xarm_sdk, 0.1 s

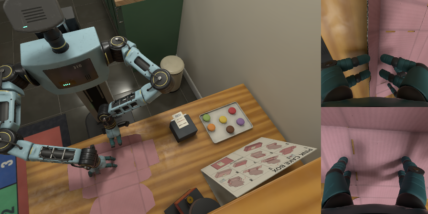R 478 -40 803, 1 0 -100, 1 100 0, 112, tips 19 -66 131, 19 66 131, -19 66 131, -19 -66 131. L 382 74 833, 34 -2 -94, 94 -6 34, 17, tips 19 18 109, 19 -16 108, -19 -16 108, -19 18 109. Base. Camera 731 173 1795, -43 18 -89, 37 93 2
right.set_servo_cartesian([477.7, -39.7, 803.3, 179.9, 0.8, 179.7])
right.set_gripper_position(850)
right.move_thumb(18.6, -66.2, 130.9)
right.move_index(18.6, 66.5, 130.8)
right.move_middle(-18.6, 66.2, 131.1)
right.move_ring(-18.6, -66.4, 130.9)
left.set_servo_cartesian([382.3, 74.4, 832.6, 160.1, 0.1, 86.5])
left.set_gripper_position(133)
left.move_thumb(18.6, 18.1, 108.9)
left.move_index(18.6, -15.5, 107.6)
left.move_middle(-18.6, -15.8, 107.6)
left.move_ring(-18.6, 17.5, 109.1)
base.move(0.0, 0.0, 0.0)

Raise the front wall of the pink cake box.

right.set_servo_cartesian([474.4, -39.8, 792.7, 179.9, 0.2, 180.0])
right.set_gripper_position(771)
right.move_thumb(20.1, -61.1, 132.8)
right.move_index(18.6, 61.4, 132.8)
right.move_middle(-18.6, 64.0, 131.2)
right.move_ring(-18.6, -59.4, 133.4)
left.set_servo_cartesian([417.1, 82.1, 840.3, 159.8, -0.1, 86.7])
left.set_gripper_position(123)
left.move_thumb(18.6, 18.3, 109.0)
left.move_index(18.6, -14.5, 108.6)
left.move_middle(-18.6, -13.5, 108.9)
left.move_ring(-18.6, 17.7, 109.3)
base.move(-0.1, 0.0, 0.0)
